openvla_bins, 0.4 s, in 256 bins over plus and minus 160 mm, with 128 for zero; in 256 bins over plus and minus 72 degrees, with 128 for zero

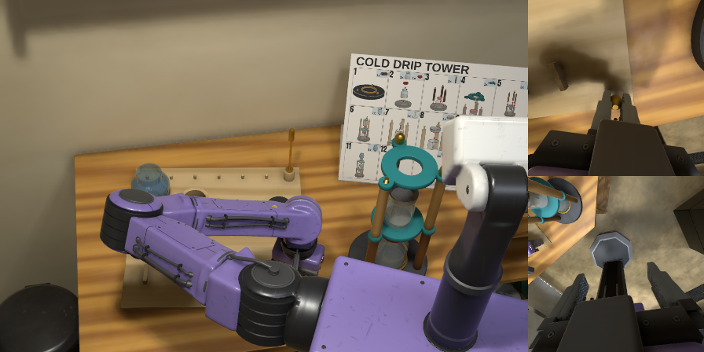R 424 81 1247, -2 67 74, 96 22 -17, 94. L 65 221 1604, -2 67 74, 95 25 -20, 17. Base. Camera 1377, 2 -67 -74

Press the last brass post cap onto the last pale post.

128 128 128 128 128 128 255 130 79 74 128 128 128 20 128 128 128
